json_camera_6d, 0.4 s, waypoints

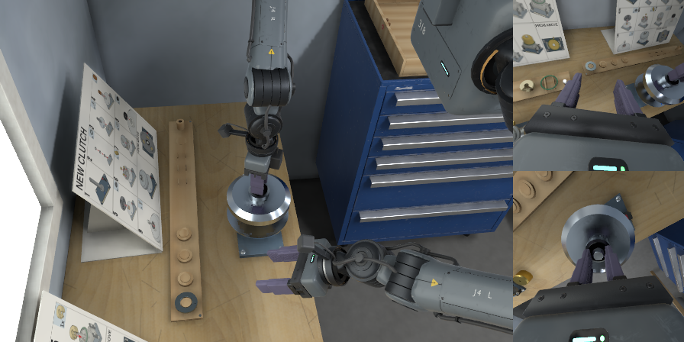R 6 29 1196, -3 66 75, 27 -72 64, 26. L 26 190 978, -80 17 58, 31 -70 64, 60. Base. Camera 1073, 3 -66 -75
{"right": {"position": [0.006, 0.029, 1.196], "rotation": [-0.962, -0.224, 0.155, 0.271, -0.718, 0.641], "gripper": 0.026}, "left": {"position": [0.026, 0.190, 0.978], "rotation": [-0.518, -0.690, -0.506, 0.315, -0.703, 0.637], "gripper": 0.060}, "base": [0.000, 0.000, 0.000]}

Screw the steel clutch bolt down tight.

{"right": {"position": [0.006, 0.029, 1.196], "rotation": [-0.812, 0.419, -0.407, -0.583, -0.623, 0.521], "gripper": 0.026}, "left": {"position": [0.026, 0.189, 0.978], "rotation": [-0.518, -0.687, -0.509, 0.309, -0.706, 0.637], "gripper": 0.060}, "base": [0.000, 0.000, 0.001]}
